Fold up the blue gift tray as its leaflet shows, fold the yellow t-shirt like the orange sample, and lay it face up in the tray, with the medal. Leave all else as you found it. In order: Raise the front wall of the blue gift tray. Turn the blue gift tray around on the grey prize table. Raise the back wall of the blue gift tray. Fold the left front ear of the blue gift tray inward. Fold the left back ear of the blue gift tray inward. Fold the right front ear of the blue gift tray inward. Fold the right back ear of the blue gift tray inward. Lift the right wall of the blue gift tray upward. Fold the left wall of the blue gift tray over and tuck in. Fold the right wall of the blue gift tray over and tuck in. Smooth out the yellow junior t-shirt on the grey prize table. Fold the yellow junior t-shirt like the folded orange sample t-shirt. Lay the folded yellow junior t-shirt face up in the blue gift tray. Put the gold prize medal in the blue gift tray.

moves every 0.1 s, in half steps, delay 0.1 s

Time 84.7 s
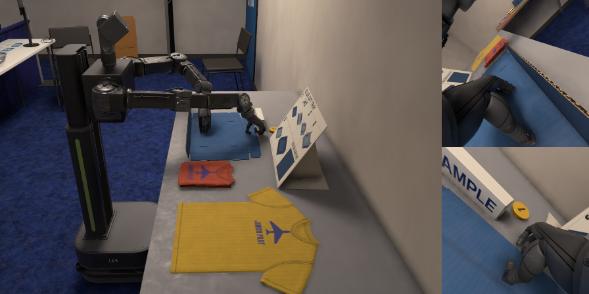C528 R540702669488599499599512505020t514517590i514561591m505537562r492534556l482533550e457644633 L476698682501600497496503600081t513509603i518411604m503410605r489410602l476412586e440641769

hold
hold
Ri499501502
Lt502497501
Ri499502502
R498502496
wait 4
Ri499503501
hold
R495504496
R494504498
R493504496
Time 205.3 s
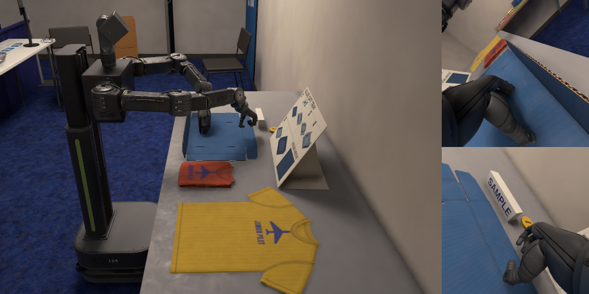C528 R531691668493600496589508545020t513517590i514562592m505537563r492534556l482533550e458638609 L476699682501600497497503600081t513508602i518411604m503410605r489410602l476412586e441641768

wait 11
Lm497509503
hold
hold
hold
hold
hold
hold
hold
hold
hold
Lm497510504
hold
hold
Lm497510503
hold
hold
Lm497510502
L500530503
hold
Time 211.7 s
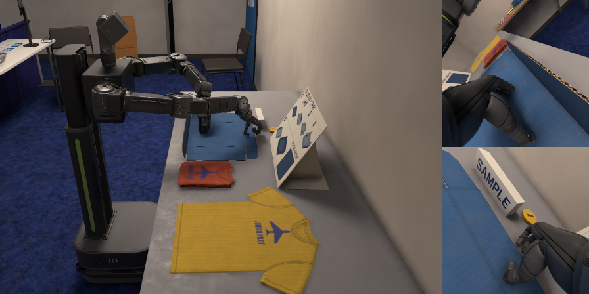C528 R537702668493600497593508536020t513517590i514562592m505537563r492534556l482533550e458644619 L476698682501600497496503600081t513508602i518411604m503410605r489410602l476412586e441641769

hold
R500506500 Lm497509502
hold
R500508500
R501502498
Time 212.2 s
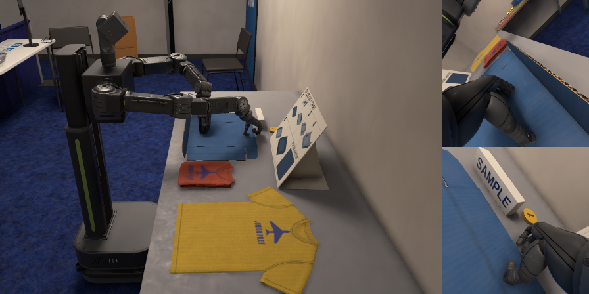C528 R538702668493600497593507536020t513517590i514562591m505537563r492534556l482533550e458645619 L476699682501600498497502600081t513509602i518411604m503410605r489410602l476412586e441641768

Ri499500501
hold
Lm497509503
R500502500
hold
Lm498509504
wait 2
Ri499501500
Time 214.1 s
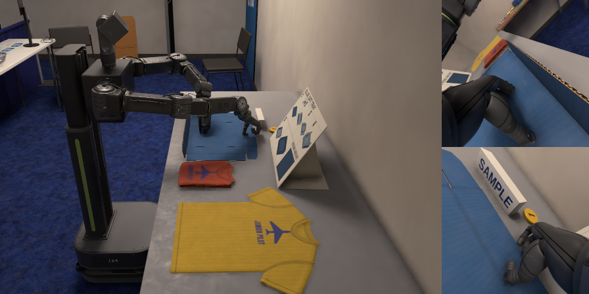C528 R536702668493600497593507536020t513517590i514563591m505537563r492534556l482533550e458644617 L476698682501600497496503600081t513508602i518411604m503410605r489410602l476412586e440641769

R494508498
Ri500498501
R493510499i500497501
Ri500496501
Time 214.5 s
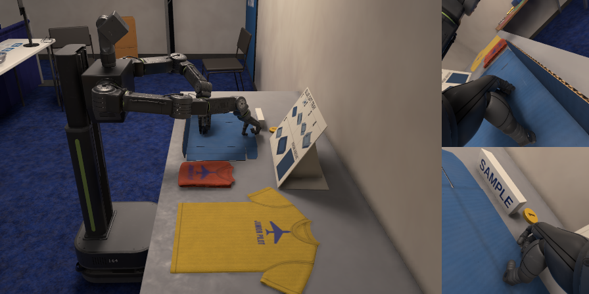C528 R536702668494600498593507536021t513517590i513565591m505537563r492534556l482533550e458644616 L476699682501600498496503600081t513508602i518411604m503410605r489410602l476412586e441641768

R493512499i500495501
Ri500494500 Lm497509503
Ri501493500
Ri501492500
Ri501491500
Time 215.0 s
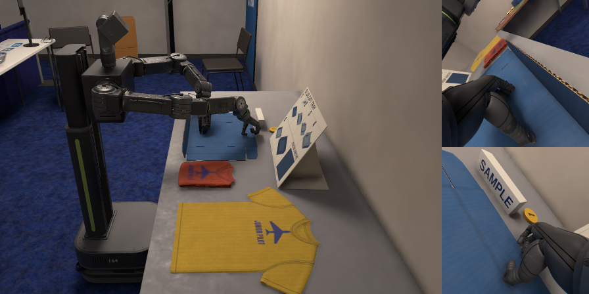C528 R535702668494600498593506536022t513517590i513565592m505537563r492534556l482533550e458644615 L476699682501600498496503600081t513508602i518411604m503410605r489410602l476412586e441641768

Ri501490500
hold
Ri501489499 Lm497509504
Ri501488499
hold
Ri502487499
Ri502487498
hold
Ri502486497
Lm497510502
Ri502485497
hold
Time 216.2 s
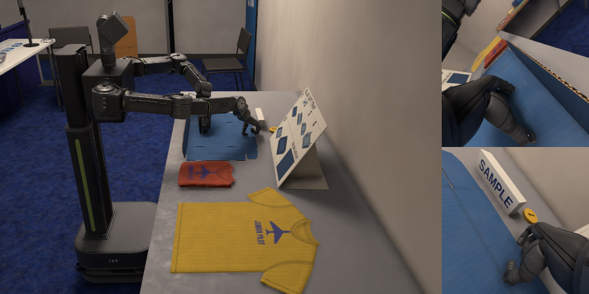C528 R536702668494600498593506536021t513517590i513565592m505537563r492534556l482533550e458644615 L476698682501600497496503600081t514508602i518411604m504410605r489410602l476412586e440641769

Ri502485497
Ri502484497
hold
Ri503483496
hold
hold
Ri503483495
Ri503482495
hold
hold
Ri503482494 Lm496509503
hold
Ri503481494
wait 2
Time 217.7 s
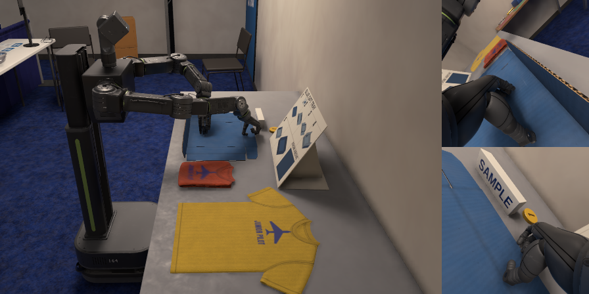C528 R536702668494600498593506535021t513517590i513563592m505537563r492534556l482533550e458644615 L476699682501600497497503600081t514508602i518411604m504410605r489410602l476412586e441641769

hold
Ri503480493
hold
hold
Ri504480493
hold
Lm496510503
hold
hold
hold
Ri503479492
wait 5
R488510498
hold
R488508498
R488506498
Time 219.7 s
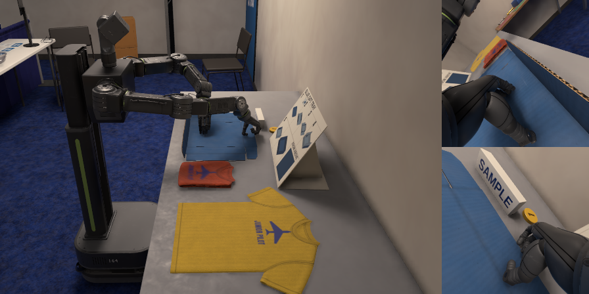C528 R536702668494600498593507535020t513517590i513563592m505537563r492534556l482533550e458644615 L476699682501600497497503600081t514508602i518411604m504410605r489410602l476412586e440641769

hold
R489504501
R489504501i504479491 Lm495510503
R489502501 Lt501498500
hold
Ri504479490 Lm494510503
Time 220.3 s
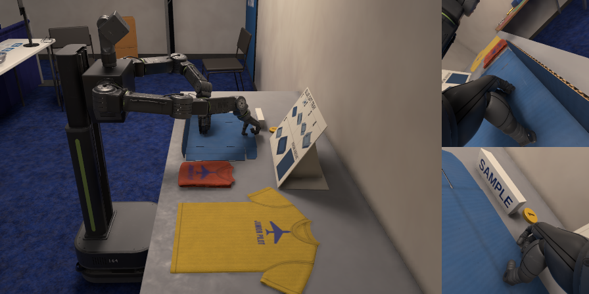C528 R535702668493600497593507535021t513517590i513564592m505537563r492534556l482533550e458643614 L476699682501600497497503600081t514508602i518411604m504410605r489410602l476412586e440641769

hold
Lt500498501
Ri504479489
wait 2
Lm493510503
Ri504479488
hold
Lt500498500
hold
R489498501 Lt499498500
R489496501
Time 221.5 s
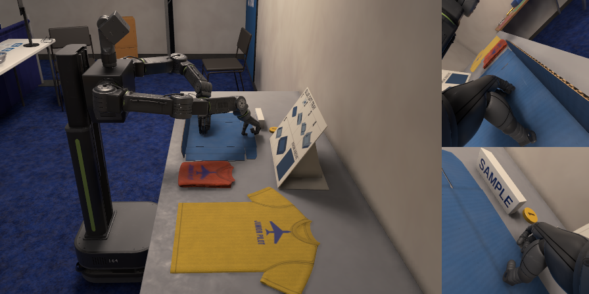C528 R535702668493600497593507535021t513517590i513563592m505537563r492534556l482533550e458643614 L476698682501600497497503600081t514508602i518411604m504410605r489410602l476412586e440641769

R490494502
R490496502 Lm492511503
hold
hold
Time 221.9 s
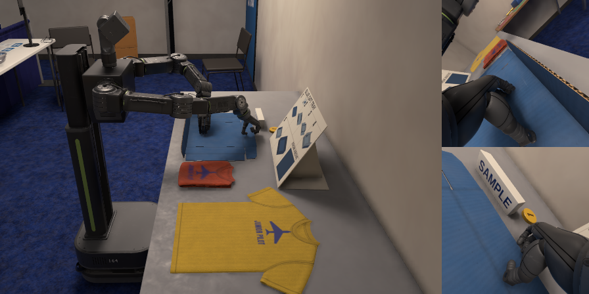C528 R535701668493600497593507535021t513517590i513564592m505537563r492534556l482533550e458642614 L476699682501600497497503600081t514508602i518411604m504410605r489410602l476412586e440641769

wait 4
Lt499498500
hold
hold
R490500502 Lt498498501m492511503
R490496502
R489494501
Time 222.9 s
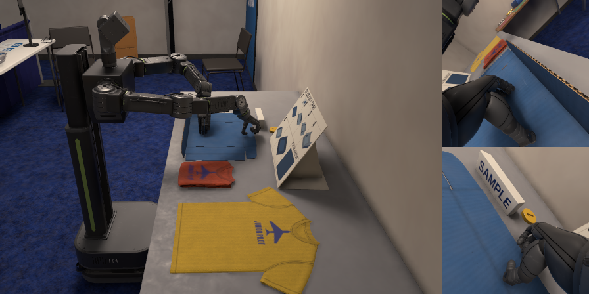C528 R535700668493600497593507535021t513517590i513563592m505537563r492534556l482533550e458642614 L476698682501600497497503600081t514509602i518411604m504410605r489410602l476412586e440641769

R489494501
hold
hold
Lt498498500
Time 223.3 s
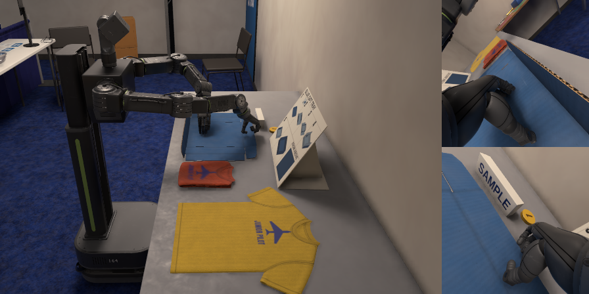C528 R535699668493600497593507535021t513517590i513564592m505537563r492534556l482533550e458642613 L475698682501600497497503600081t514508602i518411604m504410605r489410602l476412586e440641769

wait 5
Lm492510503
R490500502
R490498502
R489496501
R489494501
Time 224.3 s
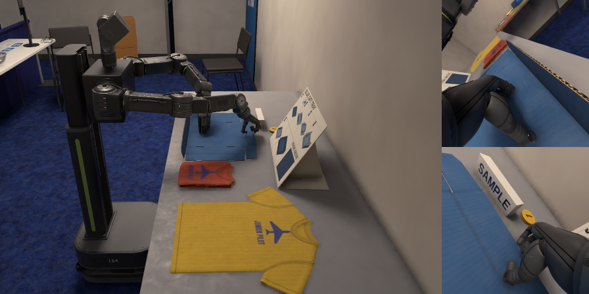C528 R535699668493600497593507535021t513517590i513564592m505537563r492534556l482533550e458642613 L475698682501600497497503600081t514508602i518411604m504410605r489410602l476412586e440641769

hold
Ri505478489 Lt497498500
R490500502
R490500502
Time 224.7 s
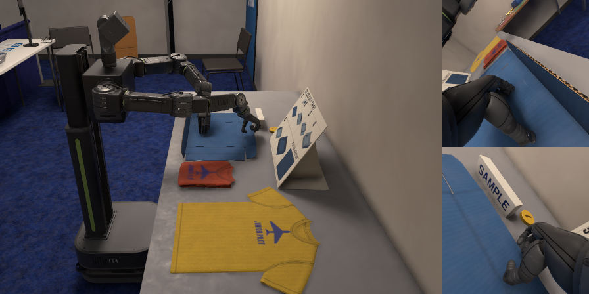C528 R535698667493600497593508535018t513517590i517559591m505537563r492534556l482533550e458641613 L476698682501600497497503600081t514508602i518411604m503410605r489410602l476412586e440641769

Ri500487493 Lm492511502
Ri497511506
Ri497516508
Ri496514507 L507530504t500498501
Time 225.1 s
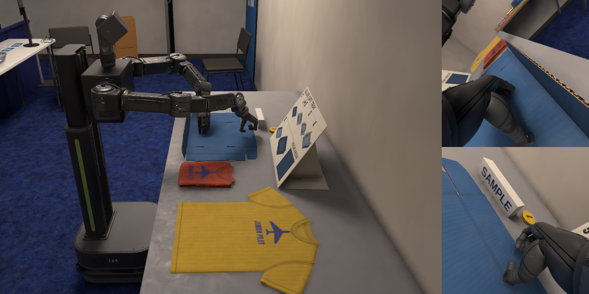C528 R533698668493600497593508536014t513517590i517551587m505537563r492534556l482533550e458641612 L475699682501600497497503600081t511508602i518411604m500410605r489410602l476412586e440641769

R506504499i498508503 Lt500498501m495511503
Lt501498501m496510503
R506506499
Lm496510503
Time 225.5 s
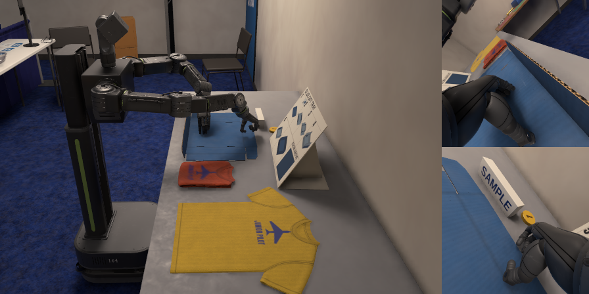C528 R534698668493600497593508536020t513517590i514562591m505537563r492534556l482533550e458641613 L475699681501600497497503600081t512509602i518411604m501411605r489410602l476412586e441641768

Lm497510503
R503502500 Lt500498500
Lm497509503
Lm497509503
Lm497510503
Lm498510503
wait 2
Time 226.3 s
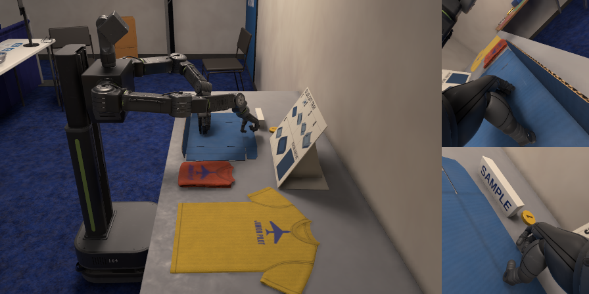C528 R534698668493600497593508536020t513517590i514562591m505537563r492534556l482533550e458641613 L476698682501600497496503600081t514508602i518411604m503410605r489410602l476412586e441641768

hold
hold
Lm498510503
hold
hold
hold
Lt498498500
hold
hold
hold
Lm498510503
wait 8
Lt497498500
hold
hold
hold
hold
hold
hold
Lm498511503
hold
hold
Lm499511503
hold
hold
hold
Lt496498501
Lm498511503
hold
Lt496497500
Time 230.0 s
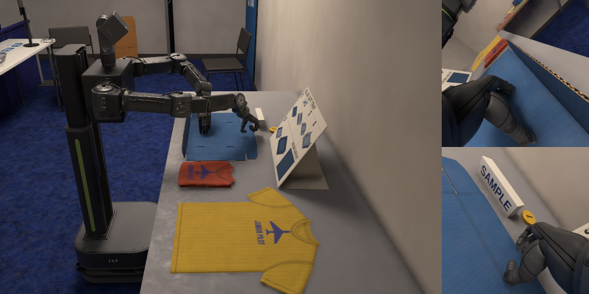C528 R534698668493600497593508536020t513517590i514562591m505537563r492534556l482533550e458641613 L476699681501600497496503600081t514509602i518411604m503411605r489410602l476412586e441641768

hold
hold
hold
hold
hold
hold
hold
Lt495498500
hold
hold
hold
hold
hold
hold
Lt495497500
hold
hold
hold
Lt494497500
hold
hold
hold
hold
hold
hold
hold
hold
hold
hold
hold
hold
hold
Lm499512503
Lt494497500
hold
Lt493497500
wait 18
Lt492497500
hold
hold
hold
hold
hold
R495470496501502498500
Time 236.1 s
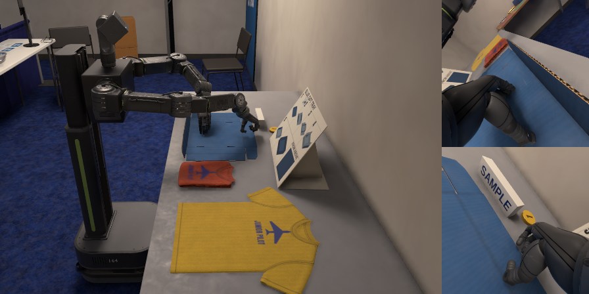C528 R534698668493600497593508536020t513517590i514562591m505537563r492534556l482533550e458641613 L476698682501600497495503600081t513508602i518411604m503410605r489410602l476412586e441641768

R491440490501504498500
R482420477503506497500
R473424467503504497500
R466432453
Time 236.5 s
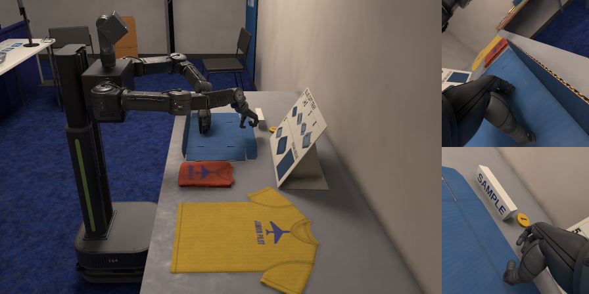C528 R532688666495600498594505534020t513517590i514562591m505537563r492534556l482533550e458634605 L476698682501600497495503600081t513508602i518411604m503410605r489410602l476412586e441641768

R460440441501498498500
R458444434501498498500
R458446431501496498500
R458448431501496498500
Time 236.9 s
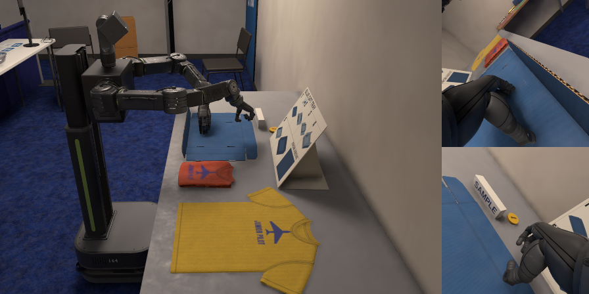C528 R526679657497600499594503534020t513517590i514562591m505537563r492534556l482533550e455630594 L476698682501600497495503600081t513508602i518411604m503410605r489410602l476412586e441641768

R457448433501496498500
R457448433501498498500
R460450436501498498500
R473466454
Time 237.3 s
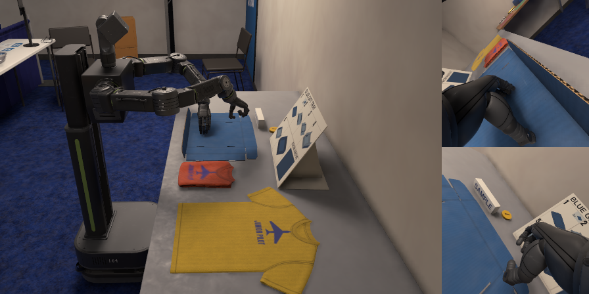C528 R518668644500600500593500536020t513517590i514562591m505537563r492534556l482533550e446625577 L476698681501600497495503600081t513509602i518411604m503410605r489410602l476412586e441641769

hold
hold
R503500500 Lm499511504
hold
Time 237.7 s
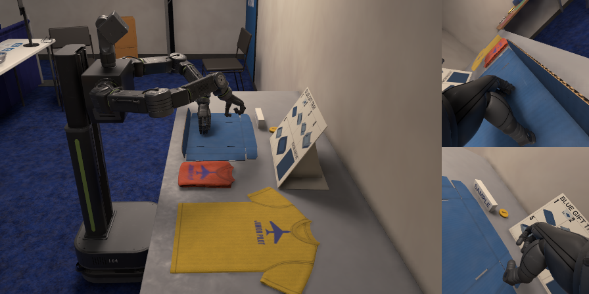C528 R515665640500600500593500536020t513517590i514562591m505537563r492534556l482533550e444624574 L476698681501600497495503600081t513509602i518411604m503410605r489410602l476412586e441641769

Lt493497500
hold
L502532504m499511503
R500500500
Lt494497500
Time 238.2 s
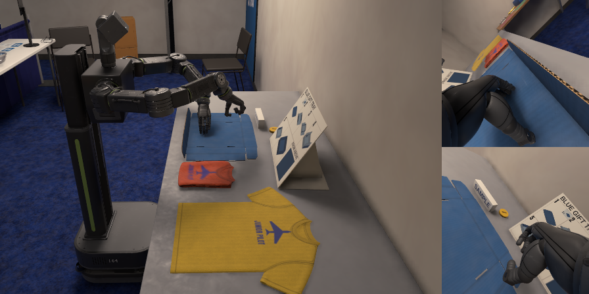C528 R515665640500600500593500536020t513517590i514562591m505537563r492534556l482533550e444624574 L476698681501600497495503600081t512509603i518411604m503411606r489410602l476412586e440641769

hold
Lm499511502
hold
hold
Lt495497500m499510503
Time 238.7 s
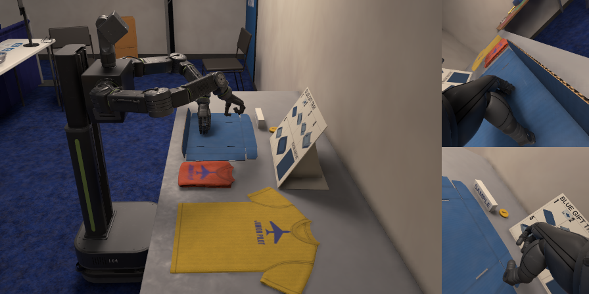C528 R515664640500600500593500536020t513517590i514562591m505537563r492534556l482533550e444624574 L476698681501600497495503600081t512509603i518411604m503411605r489410602l476412586e441641768

Lm499510503
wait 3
R501502506506502502500
R495500512516508506500e494498492
R490496518529514509500e492492491
R484490523543522515500e486492483
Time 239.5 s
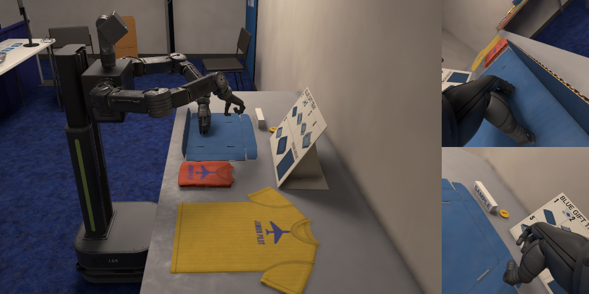C528 R514664641498600506594500534020t513517590i514562591m505537563r492534556l482533550e443623573 L476698681501600497495503600081t512509603i518411604m503410605r489410602l476412586e441641768

R477484531556528520500e481498476 Lt496497500
R472476534568536528500e476502470
R469464537580544535500e473500467
R468452536594550544500e468500463 Lm499510503
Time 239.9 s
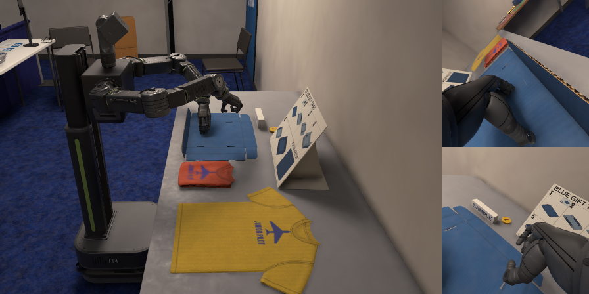C528 R510662646491594534598502520020t513517590i514562591m505537563r492534556l482533550e441623570 L476698681501600497495503600081t512509602i518411604m503410605r489410602l476412586e441641768

R468438533603556554500e462502458
R470426524614560566500e458502457
R475412511624562577500e453504456
R482404493632564589500e449504455
